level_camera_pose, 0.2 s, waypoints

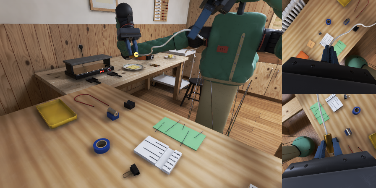R -35 145 758, 25 87 -43, -86 0 -50, 24. L 144 29 437, -45 90 -2, 21 13 97, 3. Camera 447, 1 44 90, 100 -2 0
R491536440525587457414500450024 L536507359455590498521513597003

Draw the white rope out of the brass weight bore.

R490536441525587457414500450000 L541502349457590494508511599000
